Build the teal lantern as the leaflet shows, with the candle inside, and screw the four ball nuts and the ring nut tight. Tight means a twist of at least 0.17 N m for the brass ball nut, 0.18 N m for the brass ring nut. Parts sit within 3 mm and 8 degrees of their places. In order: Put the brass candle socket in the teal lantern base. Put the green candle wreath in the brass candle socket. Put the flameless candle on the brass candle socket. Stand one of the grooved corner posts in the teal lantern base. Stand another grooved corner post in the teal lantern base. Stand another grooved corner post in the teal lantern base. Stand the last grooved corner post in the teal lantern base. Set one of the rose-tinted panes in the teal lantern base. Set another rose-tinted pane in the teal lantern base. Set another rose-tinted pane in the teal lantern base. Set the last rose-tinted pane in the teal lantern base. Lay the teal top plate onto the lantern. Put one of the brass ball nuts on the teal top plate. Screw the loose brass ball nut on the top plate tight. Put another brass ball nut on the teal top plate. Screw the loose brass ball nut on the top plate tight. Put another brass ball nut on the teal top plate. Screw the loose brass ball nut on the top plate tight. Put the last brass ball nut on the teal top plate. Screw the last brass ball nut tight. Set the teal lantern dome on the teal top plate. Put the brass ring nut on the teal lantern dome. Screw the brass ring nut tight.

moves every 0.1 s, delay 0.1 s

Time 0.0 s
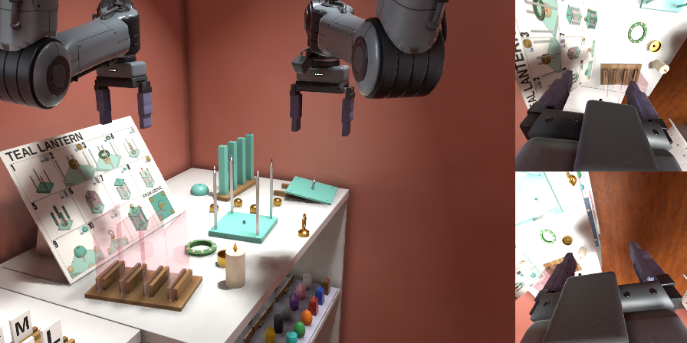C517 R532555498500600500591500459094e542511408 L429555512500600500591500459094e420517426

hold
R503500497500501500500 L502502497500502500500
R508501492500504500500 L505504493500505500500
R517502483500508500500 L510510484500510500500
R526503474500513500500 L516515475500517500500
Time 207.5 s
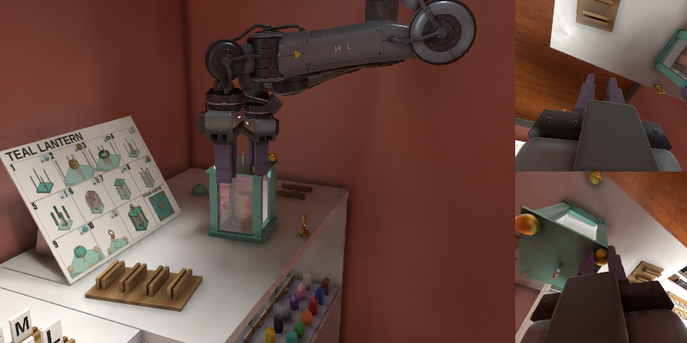C517 R500586528500600500531500405024e572516559 L485572472500600500520500598024e571504453

hold
hold
hold
hold
hold
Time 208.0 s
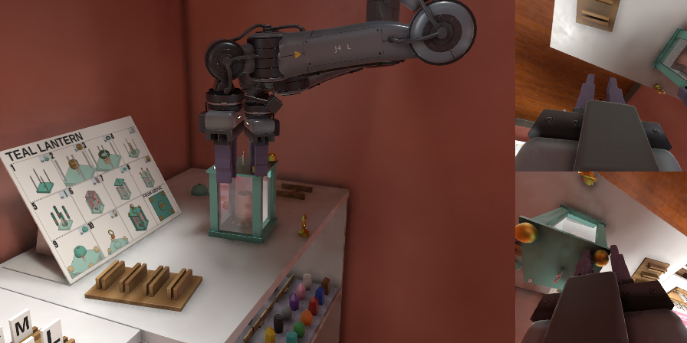C517 R500586528500600500525500403032e573516558 L485572472500600500520500598024e571504453

R500499500500476500500
R500499500500451500500
R499500501500443500500
R500500500500443500500
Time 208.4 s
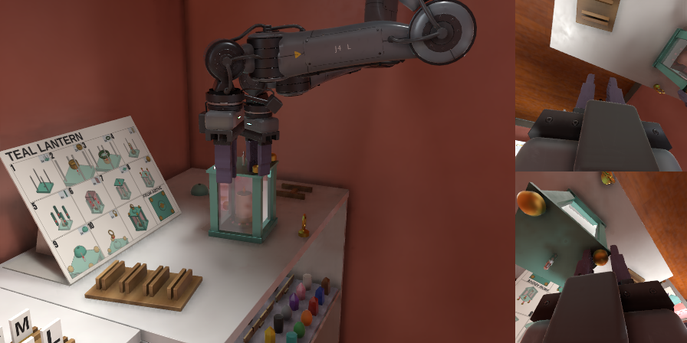C517 R500586528501600500567500426032e573517564 L485572472500600500520500598024e571504453

R500499500499443500500
R500500501499443500500
R500500500499444500500
R500500500500444500500
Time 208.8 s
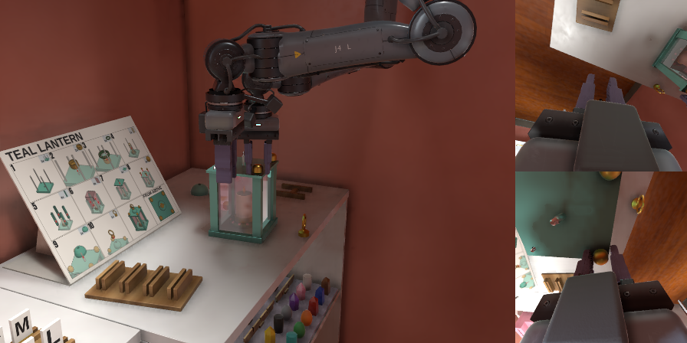C517 R500586528501600500600499505032e574518571 L485572472500600500520500598024e571504453

R500499500500443501500
R500500500499443500500
R500500500499444500500
R500500500500443500500
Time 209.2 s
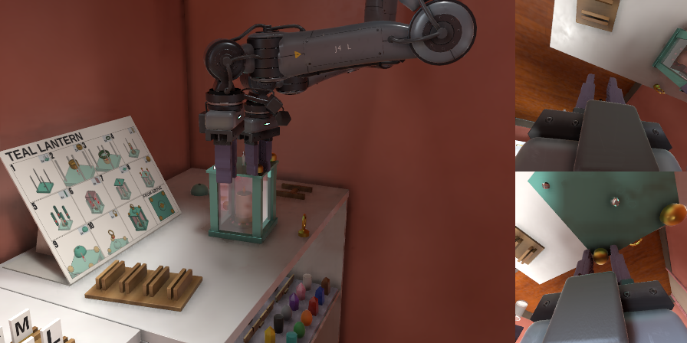C517 R500586528500600501559500581032e575518576 L485572472500600500520500598024e571504453

R500500500500443500500
R499500500500444499500
R500500500500443499500
R500500500499443500500e491499502
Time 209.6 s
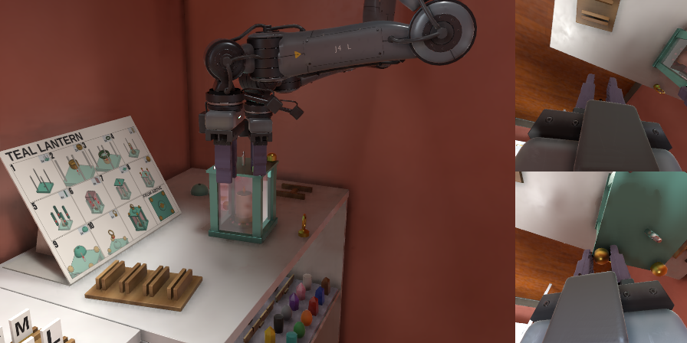C517 R500586528500600501475499597032e574518578 L485572472500600500520500598024e571504453

R500500500499444500500
R499500500500444500500
R500500499500443500500
R500500499500443500500
